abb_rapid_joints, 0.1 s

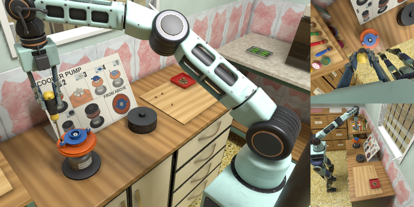R joints -8 57 65 47 130 -97 60, 577 320 1189, 1 0 -100, -19 -98 0, 32. Torso joints 446. Base. Camera -81 547 1637, 56 -59 -59, -71 -70 3
MoveAbsJ [-8.2,56.7,64.6,46.6,130.0,-96.5,60.4], vmax, fine, tool0;
g_MoveTo 32.1;
Set_torso [445.5];
Set_base [0.0,0.0,0.0];

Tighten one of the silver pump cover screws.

MoveAbsJ [-7.2,57.6,68.1,47.4,127.3,-97.1,34.5], vmax, fine, tool0;
g_MoveTo 23.1;
Set_base [0.0,0.1,0.0];
